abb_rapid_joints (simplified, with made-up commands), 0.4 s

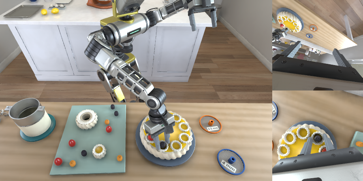R joints -65 146 36 60 -61 50 28, 636 -370 90, 36 -9 -93, -24 -97 0, 38. L joints 125 38 -81 96 -82 85 -142, 480 105 385, 56 -26 -79, 42 91 0, 110. Torso joints 371. Camera 768 -677 692, -49 52 -70, 72 69 1
T_ROB_R: MoveAbsJ [-64.6,145.9,35.9,60.5,-61.1,50.2,28.4], v10, fine, tool0;
T_ROB_R: g_MoveTo 38.4;
T_ROB_L: MoveAbsJ [124.7,38.1,-81.3,96.2,-81.9,85.4,-141.7], v10, fine, tool0;
T_ROB_L: g_MoveTo 110.0;
Set_torso [371.4];

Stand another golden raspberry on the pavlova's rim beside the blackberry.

T_ROB_R: MoveAbsJ [-59.5,142.6,36.3,62.9,-62.8,54.6,29.2], v150, fine, tool0;
T_ROB_L: MoveAbsJ [124.7,38.0,-81.3,96.2,-81.9,85.4,-141.6], v10, fine, tool0;
